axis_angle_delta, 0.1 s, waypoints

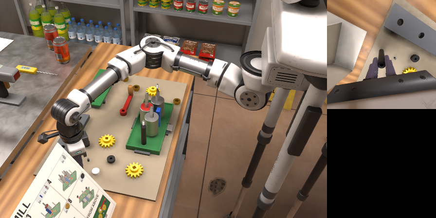R 768 256 87, 0 0 -100, 64 -77 0, 19. Base. Camera 372 836 938, 14 -72 -68, -98 -22 3

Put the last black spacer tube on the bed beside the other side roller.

position: -1.1 -2.4 5.8; rotation: 0.19 -0.95 0.25 0.2; gripper: 0.0
base: 0.0 0.0 0.0
